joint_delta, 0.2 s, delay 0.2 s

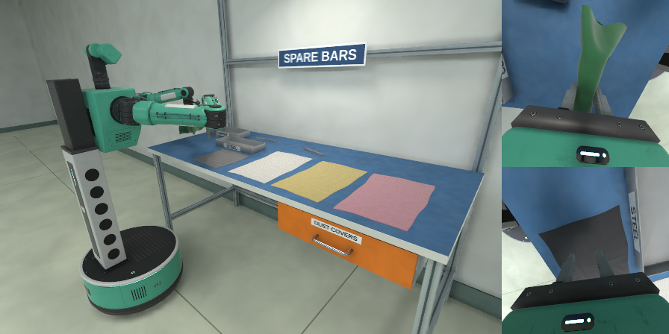R joints 80 57 -79 116 87 -95 -21, 518 -270 927, -1 1 -100, 98 -19 -1, 40. L joints 84 24 -78 94 85 -100 -22, 595 58 954, -1 1 -100, -100 3 1, 32. Torso joints 581. Base. Camera -484 -1554 1332, 67 65 -36, 68 -73 -5

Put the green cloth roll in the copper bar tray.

R500501500501500500500500 L502499501500501498501490 B509485500
